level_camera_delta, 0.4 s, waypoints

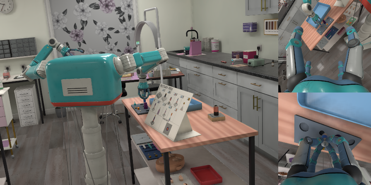R -10 574 2322, 0 100 0, -22 0 -98, 12, tips 0 -12 122, 13 0 122, 0 13 122, -12 0 122. L -502 225 2322, 76 64 -8, 1 -14 -99, 126, tips 0 73 123, 73 0 123, 0 -73 123, -73 0 123. Base. Camera 658, -2 22 97, 100 9 0

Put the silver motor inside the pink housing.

R567471446500500500488t500520487i472500479m500471478r528500480 L500500499 B500500500
